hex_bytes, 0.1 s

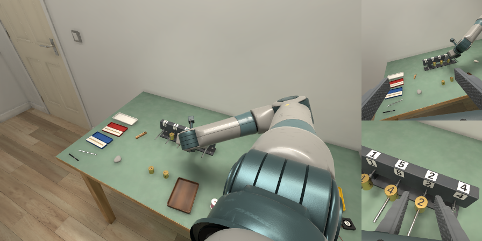R 70 660 667, 14 71 69, 98 1 -21, 50. L -480 308 248, 54 30 79, 82 4 -58, 128. Camera 745, 0 62 79, 100 0 0

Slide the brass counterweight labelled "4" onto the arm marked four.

84B79D78E7F78207F29CB800800801800800800000
